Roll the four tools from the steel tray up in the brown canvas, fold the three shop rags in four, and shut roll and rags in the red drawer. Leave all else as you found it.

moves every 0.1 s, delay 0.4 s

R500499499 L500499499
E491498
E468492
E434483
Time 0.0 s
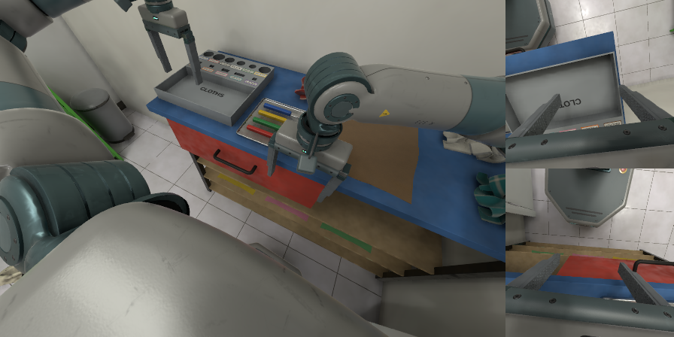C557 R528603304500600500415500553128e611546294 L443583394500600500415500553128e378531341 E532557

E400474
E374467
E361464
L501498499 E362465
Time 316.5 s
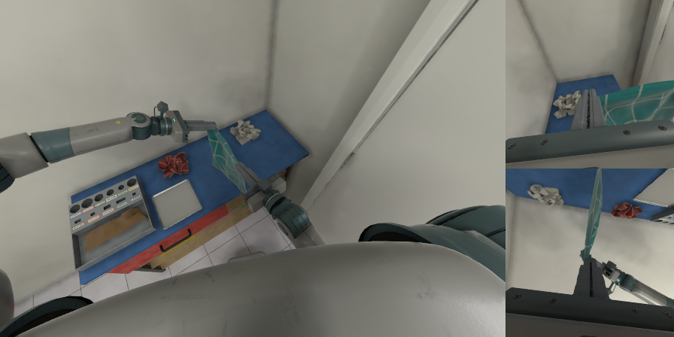C558 R488635336441521578420499440002e578651222 L462635385579543544549499413002e361574290 E488558

hold
hold
hold
R502498496
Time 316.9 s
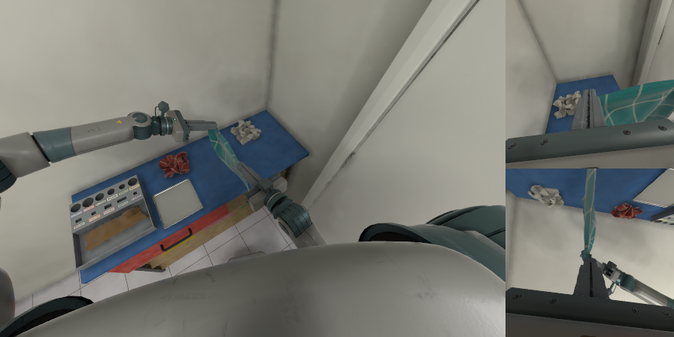C558 R489634336442521578420499440002e580651223 L463634385579542544549499413002e363574292 E488558

hold
hold
hold
hold
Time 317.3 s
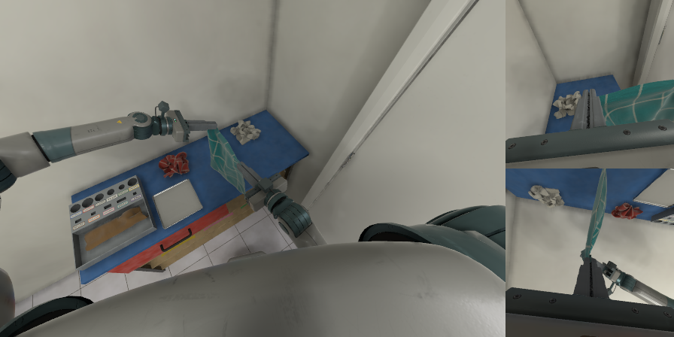C558 R489634336441521578420499440002e580651223 L463634385579542544549499413002e363574292 E488558

hold
L496498504
hold
hold
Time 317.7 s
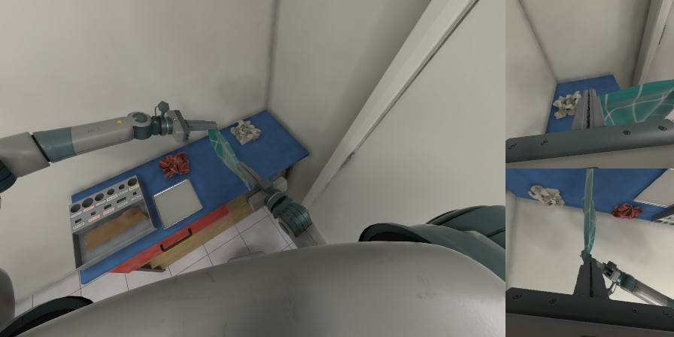C558 R489634337441521578420499440002e580651223 L463634385579542544549499413002e363574292 E488558

hold
hold
hold
hold
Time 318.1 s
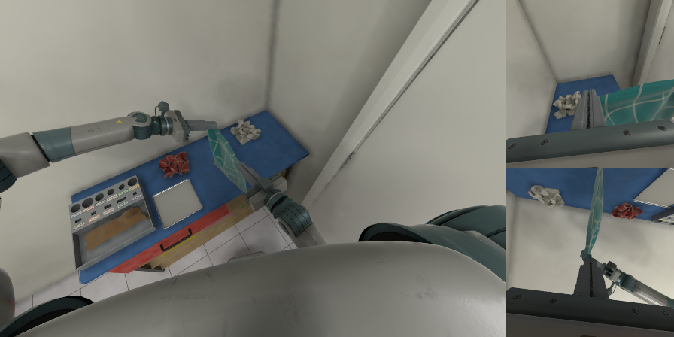C558 R489634337441521578420499440002e580651223 L463634385579542544549499413002e363574292 E488558

hold
hold
hold
hold
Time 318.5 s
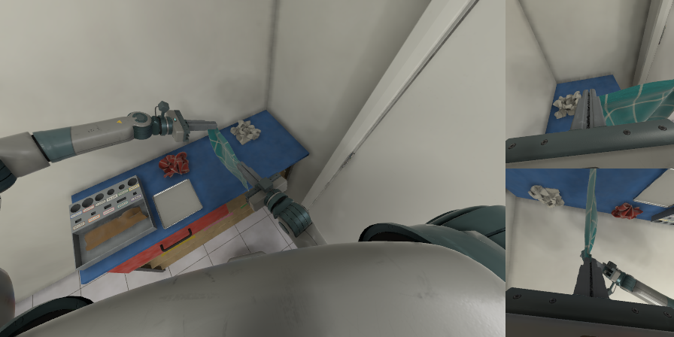C558 R489634337441521578420499440002e580651223 L463634385579542544549499413002e363574292 E488558

hold
hold
hold
hold
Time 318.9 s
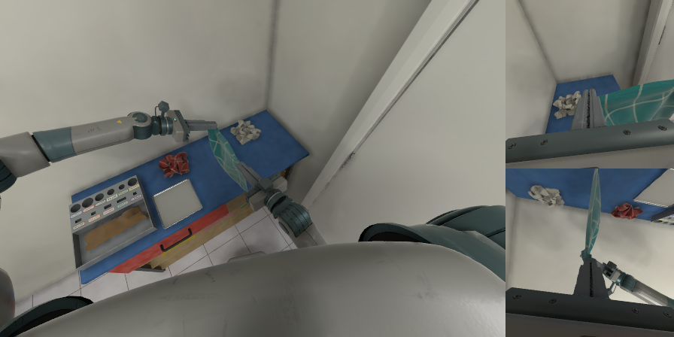C558 R489634337441521578420499440002e580651223 L463634385579542544549499413002e363574292 E488558

hold
hold
hold
hold
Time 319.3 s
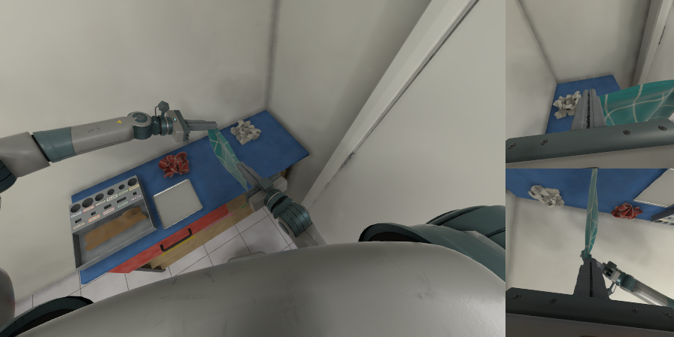C558 R489634337441521578420499440002e580651223 L463634385579542544549499413002e363574292 E488558

L498499500
L500499496
L502499493
R502498496501500500500 L503498492
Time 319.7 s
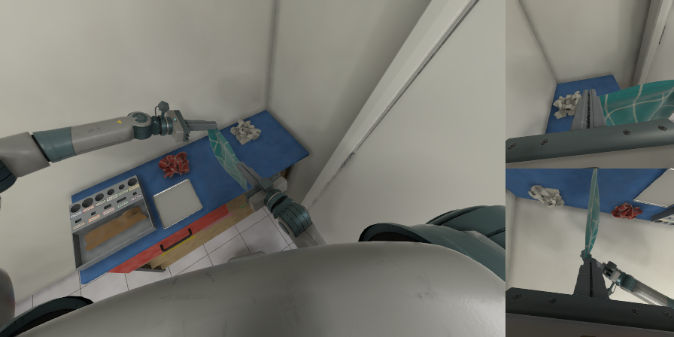C558 R489634337441521578420499440002e580651223 L463634385579542544549499413002e363574292 E488558

L503498493
hold
hold
hold
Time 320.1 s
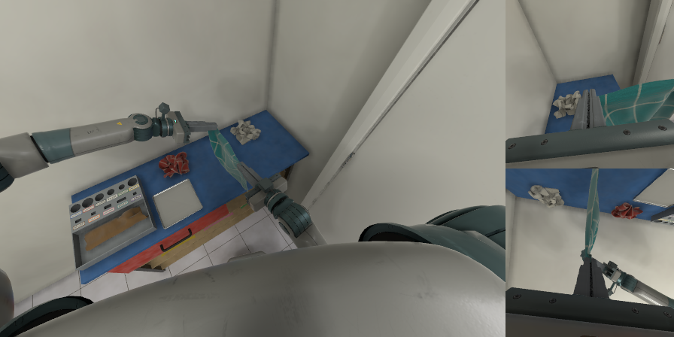C558 R489634336441521578420499440002e580651223 L463635384579542545550499413002e362573291 E488558

hold
hold
hold
hold
